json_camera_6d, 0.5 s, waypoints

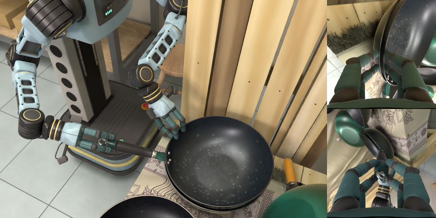R -162 100 858, 94 27 19, -22 5 98, 17, tips 18 -16 131, 19 17 131, -19 10 131, -19 -12 131. L 45 75 950, 52 79 30, 54 -4 -84, 4, tips 18 9 130, 19 -12 131, -19 -11 131, -19 10 130. Camera 860, 0 -66 -75
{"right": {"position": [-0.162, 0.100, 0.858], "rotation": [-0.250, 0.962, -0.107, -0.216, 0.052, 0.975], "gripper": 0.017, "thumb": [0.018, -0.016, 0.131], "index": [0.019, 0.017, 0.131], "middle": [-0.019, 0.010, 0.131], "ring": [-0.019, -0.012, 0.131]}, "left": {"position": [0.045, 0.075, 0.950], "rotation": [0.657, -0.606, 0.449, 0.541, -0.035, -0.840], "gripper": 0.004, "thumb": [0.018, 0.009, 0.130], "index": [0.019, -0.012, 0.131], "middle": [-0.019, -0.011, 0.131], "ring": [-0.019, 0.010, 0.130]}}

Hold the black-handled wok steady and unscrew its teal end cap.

{"right": {"position": [-0.162, 0.100, 0.858], "rotation": [0.109, 0.298, -0.948, -0.309, 0.917, 0.252], "gripper": 0.000, "thumb": [0.019, -0.005, 0.127], "index": [0.019, -0.001, 0.124], "middle": [-0.019, -0.004, 0.125], "ring": [-0.019, 0.003, 0.125]}, "left": {"position": [0.045, 0.074, 0.949], "rotation": [0.657, -0.606, 0.448, 0.537, -0.041, -0.842], "gripper": 0.000, "thumb": [0.018, -0.003, 0.124], "index": [0.018, 0.009, 0.120], "middle": [-0.020, 0.008, 0.121], "ring": [-0.020, -0.013, 0.116]}}
